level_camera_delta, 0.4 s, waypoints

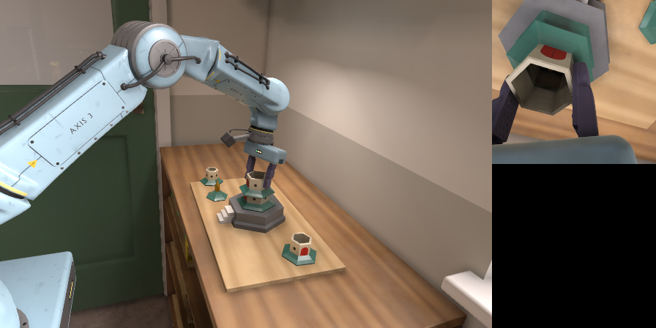R 31 345 752, -17 97 -17, -73 -1 68, 49. Camera 464, 2 39 92, 100 -6 0

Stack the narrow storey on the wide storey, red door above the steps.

R500502500500500500516
